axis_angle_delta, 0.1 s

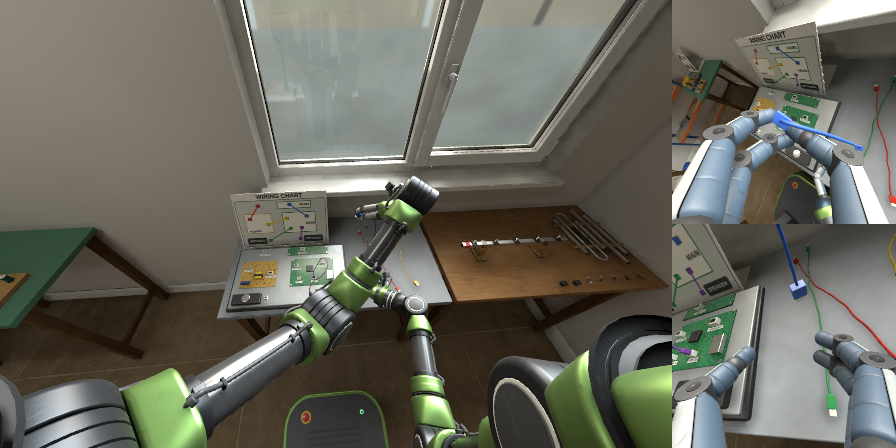R 543 -172 835, 79 20 -57, 4 -96 -27, 64, tips 0 -41 146, 12 42 147, -12 40 147. L 608 -131 1142, 43 65 -63, 30 -76 -58, 0, tips 0 9 143, 12 -18 148, -12 6 141. Base. Camera 112 -8 1668, 67 -5 -74, -7 -100 0

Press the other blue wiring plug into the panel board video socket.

right position: -0.3 0.0 -0.2; rotation: 0.62 0.19 -0.76 1.0; gripper: 4.3; thumb: 0.0 1.2 0.0; index: 0.0 -1.2 0.0; middle: 0.0 -1.2 0.0
left position: 0.0 0.0 0.0; thumb: 0.0 -2.5 -1.5; index: 0.0 3.1 -1.4; middle: 0.0 0.9 -0.5
